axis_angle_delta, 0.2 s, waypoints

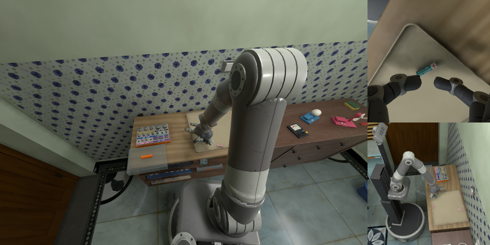R 481 66 900, 20 0 -98, 63 77 13, 21, tips 0 -25 158, 30 125 157, 0 19 160, -30 126 156. Base. Camera 16 162 1651, 62 4 -78, 7 -100 0

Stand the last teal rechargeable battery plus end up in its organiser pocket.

position: 0.0 0.1 0.1; rotation: -0.21 -0.18 -0.96 8.8; gripper: 1.5; thumb: 0.0 0.4 0.0; index: 0.0 0.0 0.0; middle: 0.0 -0.2 -0.1; ring: 0.0 0.0 0.1
base: 0.0 0.0 0.0
